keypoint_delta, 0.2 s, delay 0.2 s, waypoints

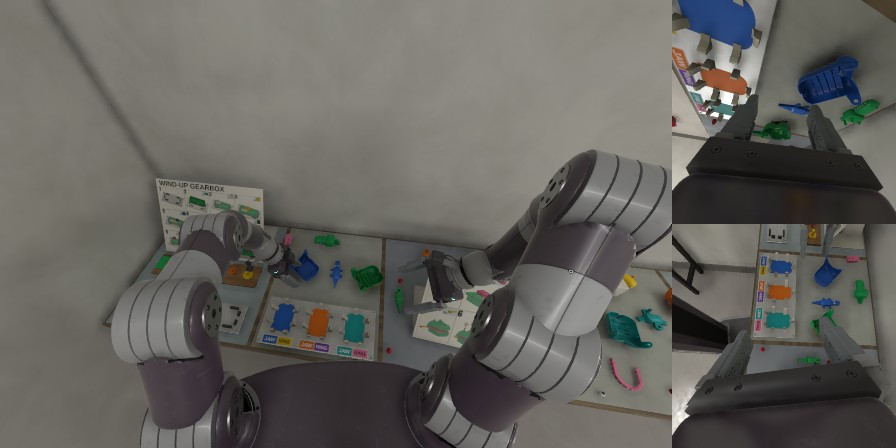R 180 604 308, -67 73 11, -3 -17 98, 94. L -137 780 454, 42 91 2, -4 -1 100, 69. Base. Head -2 49. Camera 895, 0 75 66, 100 0 0

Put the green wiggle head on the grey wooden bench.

R499501506499501499499501499 L499503505500500499500499499 B580509439 E498500
